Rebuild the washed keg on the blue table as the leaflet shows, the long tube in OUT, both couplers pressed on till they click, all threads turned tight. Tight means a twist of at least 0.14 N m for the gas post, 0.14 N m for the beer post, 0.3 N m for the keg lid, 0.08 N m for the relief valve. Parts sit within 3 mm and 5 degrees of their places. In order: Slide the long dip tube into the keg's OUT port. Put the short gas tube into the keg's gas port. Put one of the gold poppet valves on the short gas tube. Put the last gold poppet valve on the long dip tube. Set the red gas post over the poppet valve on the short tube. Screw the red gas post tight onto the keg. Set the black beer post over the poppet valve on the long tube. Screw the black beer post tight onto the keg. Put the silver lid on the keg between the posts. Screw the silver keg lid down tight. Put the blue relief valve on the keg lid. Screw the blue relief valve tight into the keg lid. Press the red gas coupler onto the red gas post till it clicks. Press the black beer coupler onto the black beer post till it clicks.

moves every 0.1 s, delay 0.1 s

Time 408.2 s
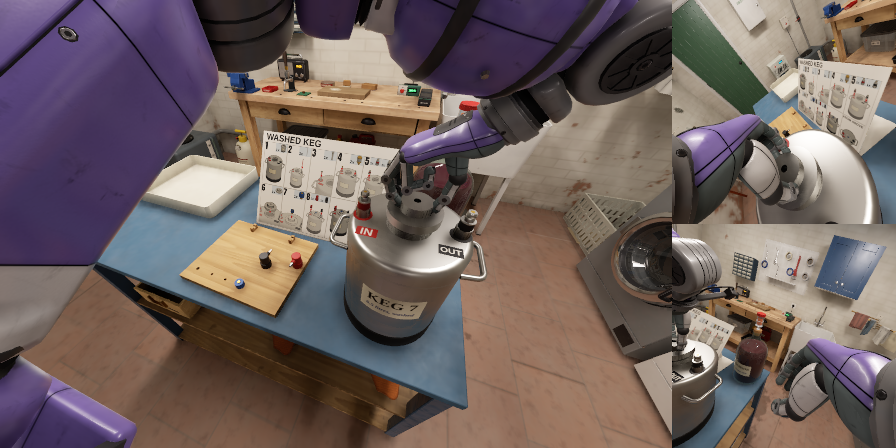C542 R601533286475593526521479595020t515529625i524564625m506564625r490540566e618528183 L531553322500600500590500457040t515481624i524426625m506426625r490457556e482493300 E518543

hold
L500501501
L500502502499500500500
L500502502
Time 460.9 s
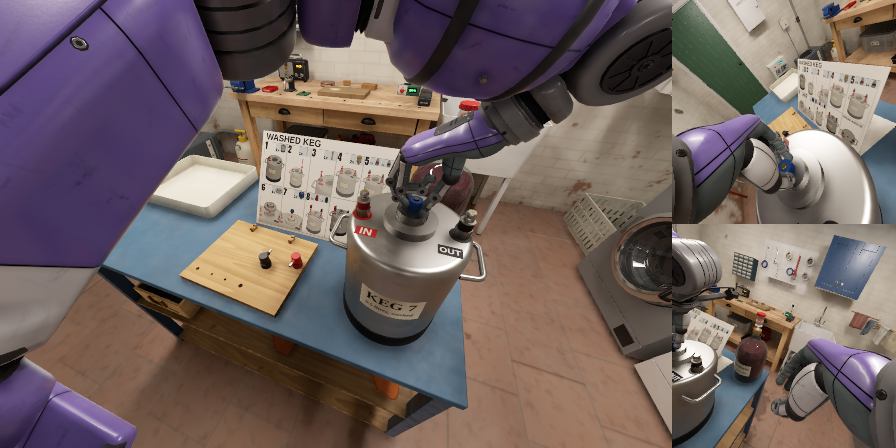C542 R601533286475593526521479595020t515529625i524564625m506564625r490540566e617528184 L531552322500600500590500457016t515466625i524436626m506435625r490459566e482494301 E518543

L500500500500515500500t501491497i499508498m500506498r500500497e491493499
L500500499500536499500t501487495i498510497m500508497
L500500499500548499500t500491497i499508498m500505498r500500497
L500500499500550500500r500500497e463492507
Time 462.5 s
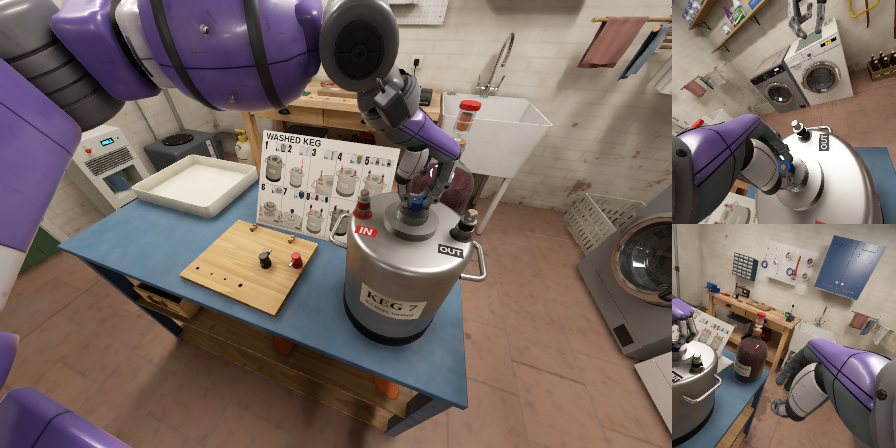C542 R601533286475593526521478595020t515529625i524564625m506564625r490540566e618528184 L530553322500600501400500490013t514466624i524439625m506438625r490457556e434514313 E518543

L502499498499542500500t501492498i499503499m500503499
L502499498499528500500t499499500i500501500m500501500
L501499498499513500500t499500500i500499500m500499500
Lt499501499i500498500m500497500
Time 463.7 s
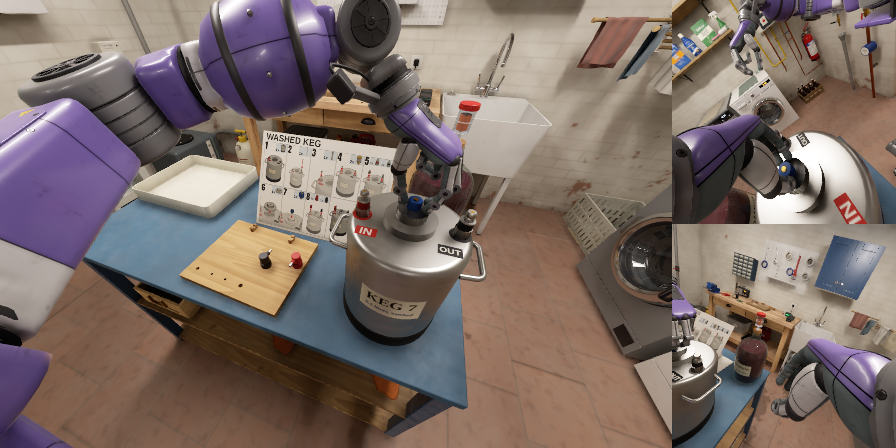C542 R601533286475593526521479595020t515529625i524564625m506564625r490540566e617528184 L531553322499600500403499524023t514472624i524434625m506434625r490457556e436517314 E518543

L500499498500452499500m500499500r500501505
L501499498499452499500r500501505
L501500499499452500500r500501505e509472493
L501500500500451500500
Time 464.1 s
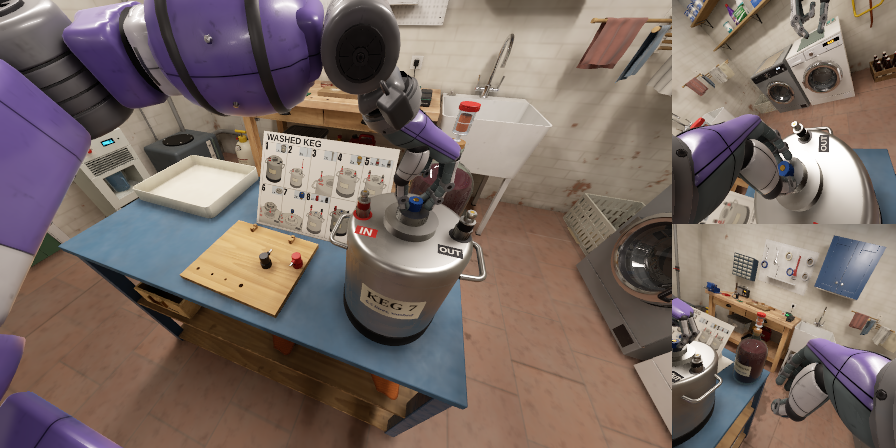C542 R601534286475593526521479595020t515529625i524564625m506564625r490540566e618528184 L531553321500600500407500463024t515472624i524434625m506434625r490459562e433509312 E518543

L501500500500450500500e531474495
L501500500500449500500
L502500500500449500500e545478493
L502500500500449500500
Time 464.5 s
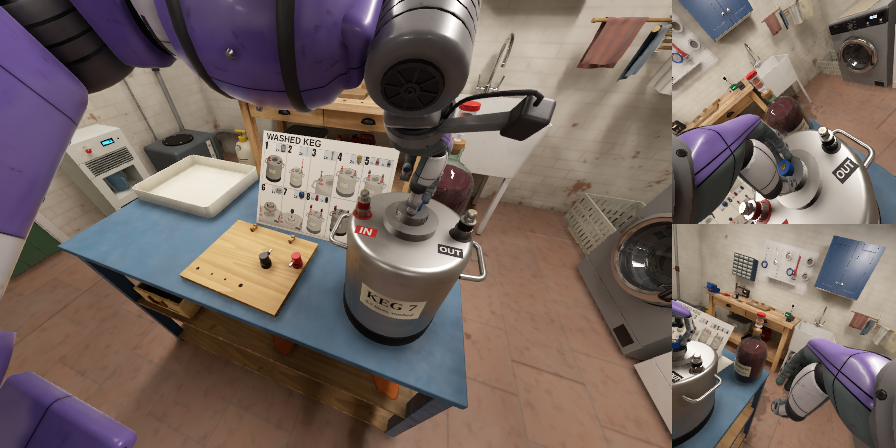C542 R601533286475593526521479595020t515529625i524564625m506564625r490540566e618528184 L531553321500600500466500406024t515472624i524434625m506433625r490460566e450495309 E518543

L501500500500449500500e548488491
L501500500499449500500
L501500500499449501500e545499490
L500501500499448501500t500496500i499504500m500503500
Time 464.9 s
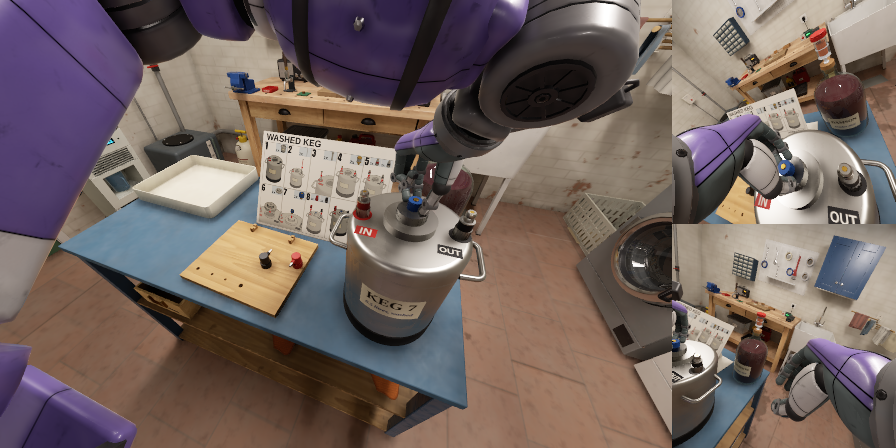C542 R601534286475593526521479595020t515529625i524564625m506564625r490540566e618528184 L531553322501600500531500405024t515472624i524434625m506433625r490460566e464493306 E518543

L501501500500449501500t500495500i499505500m500504500e538501487
L500501500500456501500i500505500m500504500e531500487
L501499499500475500500t500496500i500499500m501500500
Lt500496500
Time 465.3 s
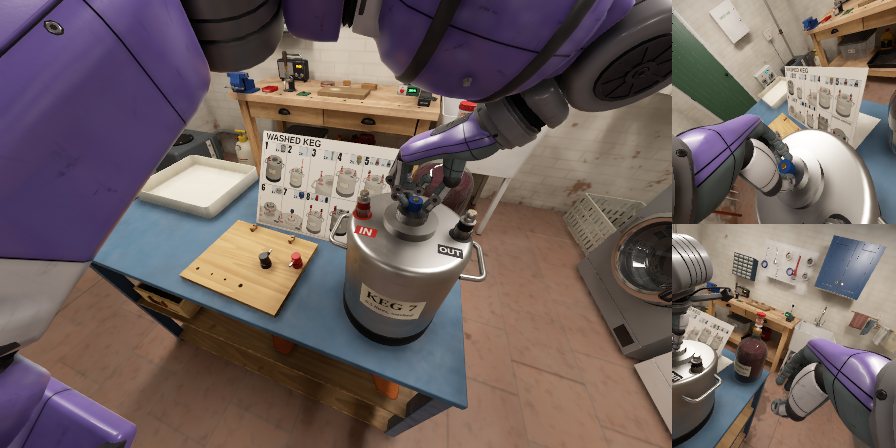C542 R601533286475593526521479595020t515529625i524564625m506564625r490540566e617528184 L531553322500600500589500454017t515468624i524437626m506436626r490460566e482493301 E518543

L500500499t500496500
L500501499500507500500t500500499i499503499m499502499
L500501500500525500500t500495498i499507498m499505498r500500499
L499500499500542500500t501490497i499509498m499507498r500500497e472488504
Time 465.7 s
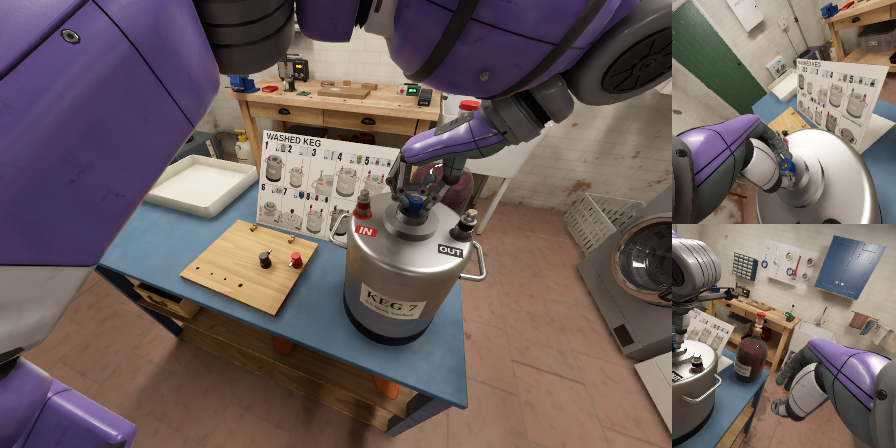C542 R601533286475593526521479595020t515529625i524564625m506564625r490540566e618528184 L531553321500600500588500453016t515466624i524435626m507435625r490460566e481493301 E518543

L499499499500549499500t501487496i499509498m500507498
L500499499500551499500r500500497
L500499499500550500500r500500497
L500499499500551500500
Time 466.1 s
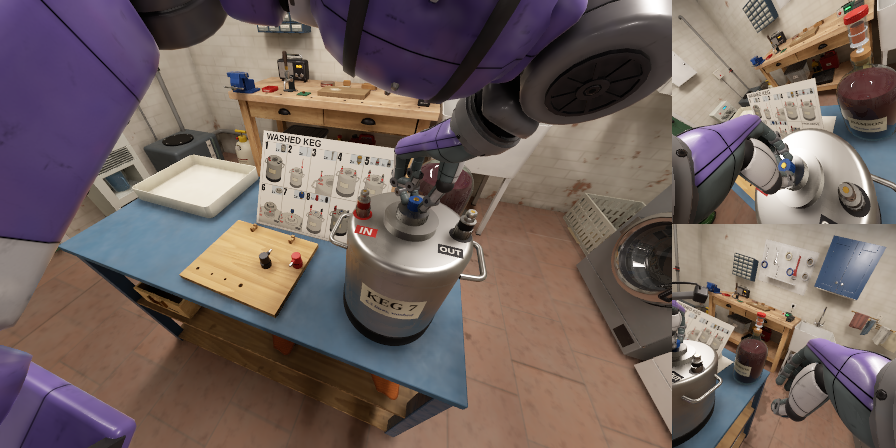C542 R601533286475593526521479595020t515529625i524564625m506564625r490540566e618528184 L531553321500600500538500408013t515465624i524437626m506436625r490459563e467490304 E518543

L501499499500551499500r500500497
L501499499500550499500e453517509
L500499499500550500500m500507497r500499497
L500499499500550500500
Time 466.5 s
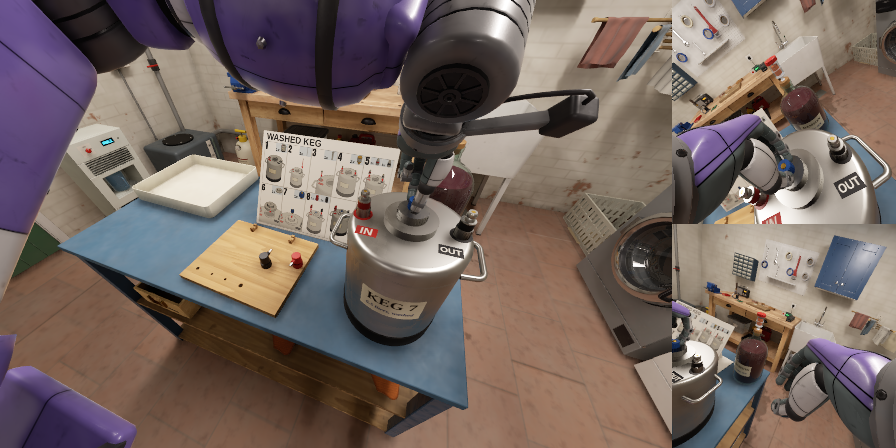C542 R601533286475593526521479595020t515529625i524564625m506564625r490540566e618528184 L531553321500600500455500411013t514465624i524438626m506436625r490459559e442498309 E518543

L501499499500549499500e469523504
L501499500500549499500r500499498
L501499500500547500500
L501499500499547500500
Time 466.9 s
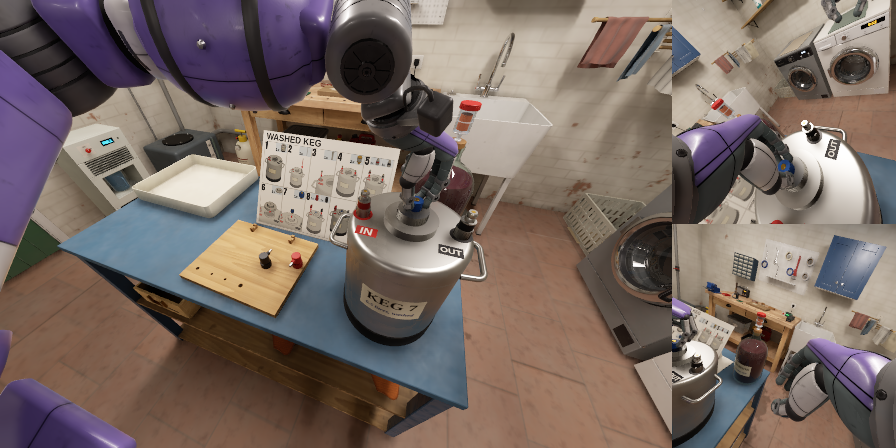C542 R601533286475593526521479595020t515529625i524564625m506564625r490540566e618528184 L530553322500600501407500464013t514466624i524439625m506436625r490458556e433509311 E518543

L501499500499548500500
L502499499499549500500t502489496i499504498m500505498r500499500
L502499499499536500500t500496499i500502500m500502500
L502499498499519500500t499500500i500499500m500499500r500501500
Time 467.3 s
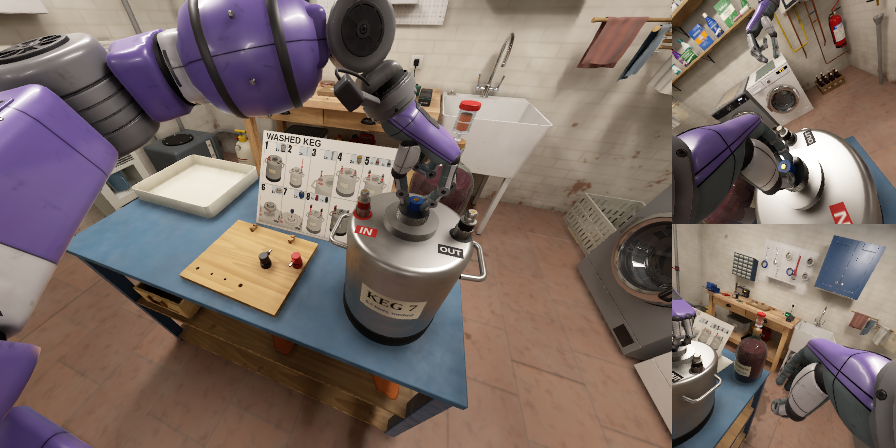C542 R601533286475593526521479595020t515529625i524564625m506564625r490540566e618528184 L530553322500600501405500531014t515467624i524439625m506437625r490457556e439519315 E518543

L501499498499505500500t499500500m500498500r500501500
L501500498499494500500t499500500i500498500m500497500
L500501499500476501500t500501499i500497500m500496500
L500501499500459501500t500501499i500496500e479480492
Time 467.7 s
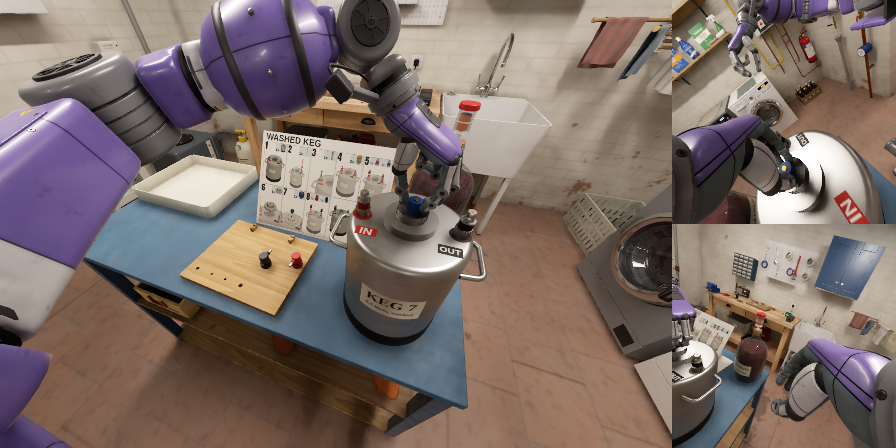C542 R601533286475593526521479595020t515529625i524564625m506564625r490540566e618528184 L531553322501600500407501536018t514470625i524438625m506436625r490458556e439520315 E518543

L500500498499451500500m500499500
L500499498499451500500m500501500
L501500499499452500500t500502500r500501503e504471492
L502500499500451500500t501502500r500501505
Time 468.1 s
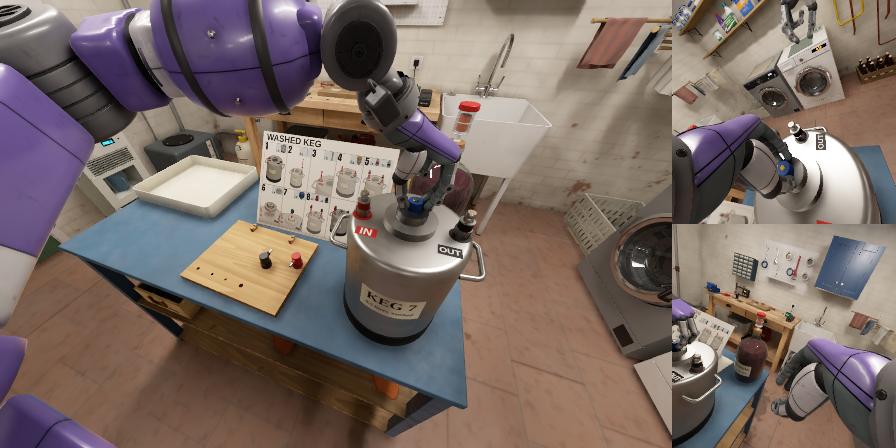C542 R601534286475593526521479595020t515529625i524564625m506564625r490540566e618528184 L531553321500600500407500463022t514471624i524434625m506434625r490458556e434507311 E518543

L501500499500451500500r500502506e525472494
L501500500500450500500r500501506
L501500500500449500500e543476493
L501500501500449500500
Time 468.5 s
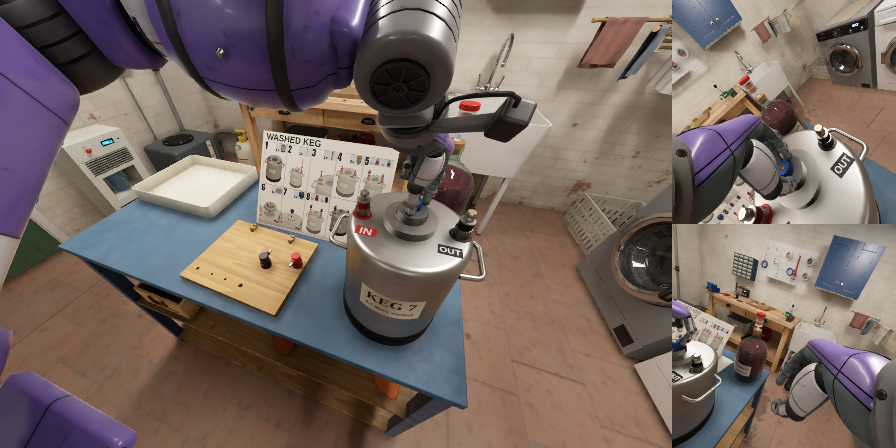C542 R601533286475593526521479595020t515529625i524564625m506564625r490540566e618528184 L531553321500600500449500414024t515472624i524434625m506433625r490460562e443498309 E518543

L501500500500448500500
L501500500499448500500e549491490
L501500500499450501500
L501500500499449501500i500501500m500501500r500500502
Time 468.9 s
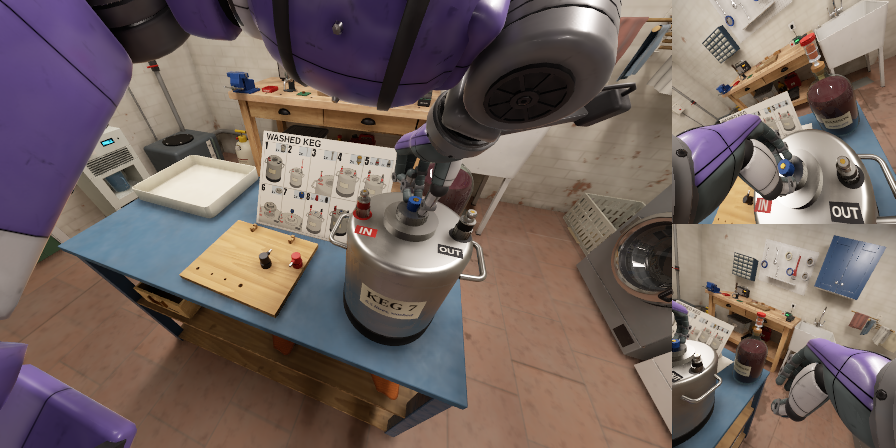C542 R601533286475593526521479595020t515529625i524564625m506564625r490540566e618528184 L531553322501600500522500403024t515472624i524434625m506434625r490460564e462492306 E518543

L501501500499449501500t500496500i500505500m500505500e540506491
L500501500500450501500m499500500e536504489
L500501499500465500500i499500500m500499500
L500500499500485500500t500497501i500499500
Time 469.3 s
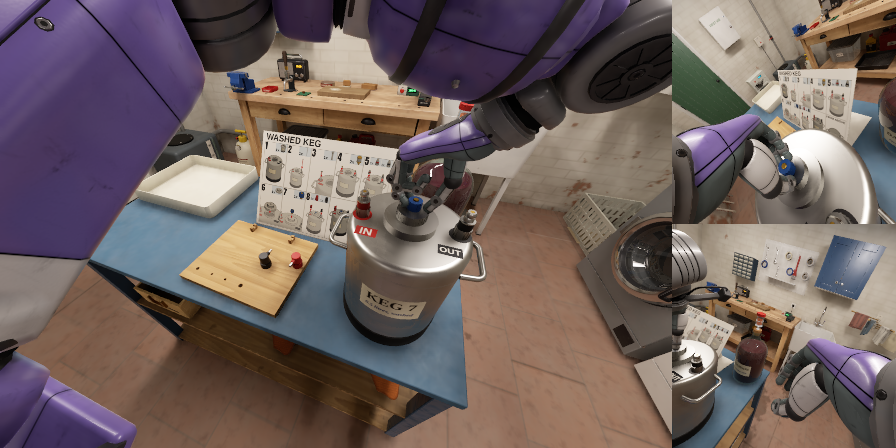C542 R601534286475593526521479595020t515529625i524564625m506564625r490540566e617528184 L531553322500600500587500451019t515469624i524437626m506435625r490460566e481494301 E518543

hold
Lt500496500
L501500500500515500500t500494500e494491497
L501500500500536500500t500497499i499503499m500501499
